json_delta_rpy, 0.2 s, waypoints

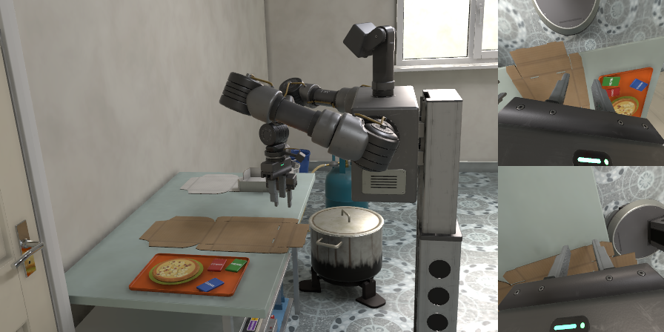R 423 -289 56, 0 -11 -99, -99 11 -1, 42. L 377 12 201, -2 6 -100, 38 92 5, 43. Base. Camera 40 1595 804, 25 -92 -29, -97 -24 -7

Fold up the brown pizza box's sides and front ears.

{"right": {"position": {"x": 1.9, "y": 0.5, "z": -6.0}, "rotation": {"roll": 0.2, "pitch": -0.3, "yaw": -0.1}}, "left": {"position": {"x": 7.3, "y": 12.1, "z": -20.0}, "rotation": {"roll": 0.5, "pitch": -2.4, "yaw": 29.7}}}
